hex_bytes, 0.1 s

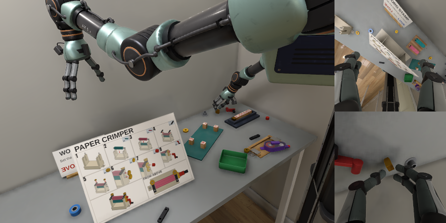R 262 630 1157, -43 86 28, -85 -28 -46, 18, tips 0 -18 145, 12 19 147, -12 14 145. L -283 233 643, 0 100 0, 38 0 92, 126, tips 0 75 145, 12 -74 147, -12 -74 147. Base. Camera 1472, -4 48 88, 100 9 0

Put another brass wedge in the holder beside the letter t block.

7FE8057F185F7DB8A0C84800800800800800800800800800800800800800800800000800800800800800800800800800800800800
